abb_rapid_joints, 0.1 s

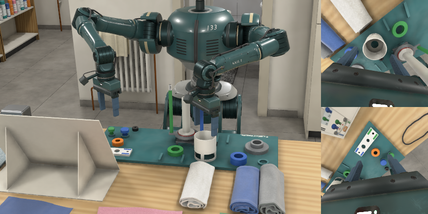R joints 119 43 -126 88 -68 77 -108, 512 -267 166, 0 1 -100, -59 -81 -1, 73. L joints 102 20 -107 75 104 -81 5, 539 92 133, 0 0 -100, -73 -68 0, 94. Torso joints 414. Base. Camera 2061 303 886, -89 -22 -40, -22 98 -4
T_ROB_R: MoveAbsJ [119.2,42.7,-125.5,88.3,-67.7,76.5,-107.8], vmax, fine, tool0;
T_ROB_R: g_MoveTo 73.1;
T_ROB_L: MoveAbsJ [101.9,19.7,-106.9,75.1,104.3,-80.7,5.3], vmax, fine, tool0;
T_ROB_L: g_MoveTo 93.7;
Set_torso [413.7];
Set_base [0.0,0.0,0.0];

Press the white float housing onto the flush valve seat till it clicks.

T_ROB_L: MoveAbsJ [101.9,19.6,-106.8,75.0,104.3,-80.7,5.4], vmax, fine, tool0;
Set_base [-0.1,0.1,0.0];
